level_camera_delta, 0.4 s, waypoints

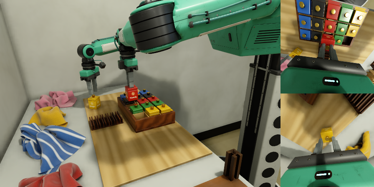R -271 318 917, 1 100 0, -31 1 -95, 32. L -59 254 796, 1 100 0, 36 0 -93, 15. Base. Camera 1187, -2 35 93, 100 6 0

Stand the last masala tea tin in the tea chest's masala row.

R497504502500502501500 L500503500500500500485 B500500500
